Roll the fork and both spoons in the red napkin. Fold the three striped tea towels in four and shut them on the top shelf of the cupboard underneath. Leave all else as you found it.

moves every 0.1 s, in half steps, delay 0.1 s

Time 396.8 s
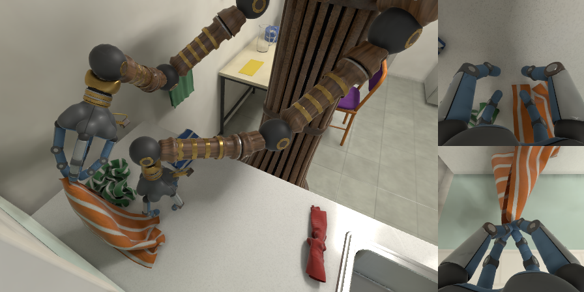C548 R412614331465571438538450422000t500493678i514499680m500513680r487498681e447623459 L451684348500600500587500451068t500544679i543500679m500457679r457500679e549630383

L482528497
L484526498
L487520499
L492516499
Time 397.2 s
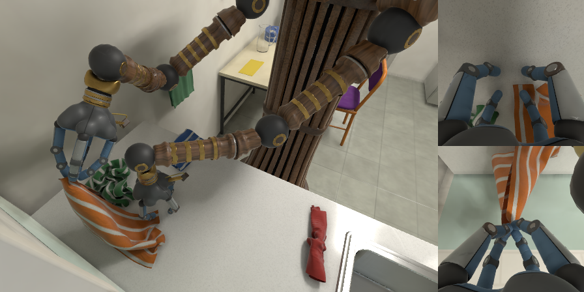C548 R412614331466571438538450422000t500493678i514499680m500513680r487498681e447623459 L447690347501600500587499451068t500544679i543500679m500457679r457500679e546625383

L496508499
L500502500
Lr498500500
L504502501r497499501
hold
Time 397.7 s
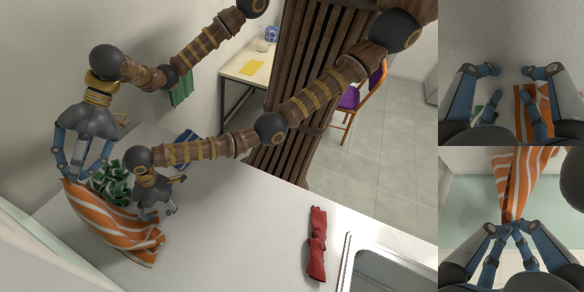C548 R412614331466571438538450422000t500493678i514499680m500513680r487498681e447623459 L445692347500600500587500451068t500544679i543500678m500457678r458501678e544623383

hold
L504502500t500495500i496500500m500504500r503499501
L501502496
L501502496t500495500r503500501
L501502496t500495500i496500501m500504501r504500501
L501502496t500495500i496500501m500504501r504499501
